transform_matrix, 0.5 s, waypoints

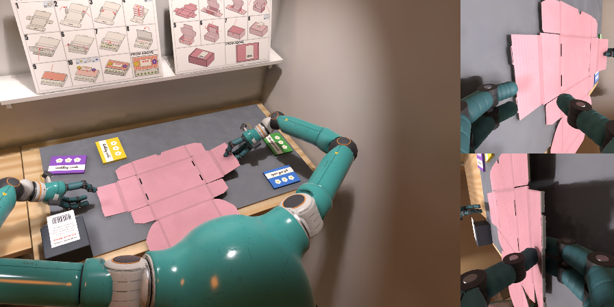R 531 -256 75, 1 84 -54, 5 -54 -84, 0, tips 0 -7 142, 12 8 145, -12 8 144. L 513 265 79, 10 -82 -57, -11 -58 81, 40, tips 0 29 146, 12 -28 146, -12 -28 146. Base. Camera -293 276 1024, 60 -40 -69, -44 -89 13
right matrix: 0.999 0.047 0.007 0.531 0.019 -0.541 0.841 -0.256 0.043 -0.840 -0.541 0.075; gripper: 0.000; thumb: 0.000 -0.007 0.142; index: 0.012 0.008 0.145; middle: -0.012 0.008 0.144
left matrix: 0.988 -0.115 0.102 0.513 0.017 -0.577 -0.816 0.265 0.153 0.808 -0.569 0.079; gripper: 0.040; thumb: 0.000 0.029 0.146; index: 0.012 -0.028 0.146; middle: -0.012 -0.028 0.146
base: 0.000 0.000 0.000

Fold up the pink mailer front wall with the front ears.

right matrix: 0.980 0.176 0.093 0.522 0.022 -0.562 0.827 -0.263 0.198 -0.808 -0.554 0.066; thumb: 0.000 0.004 0.137; index: 0.012 -0.003 0.140; middle: -0.012 -0.002 0.140
left matrix: 0.987 -0.120 0.106 0.510 0.018 -0.574 -0.818 0.268 0.159 0.810 -0.565 0.077; thumb: 0.000 0.029 0.145
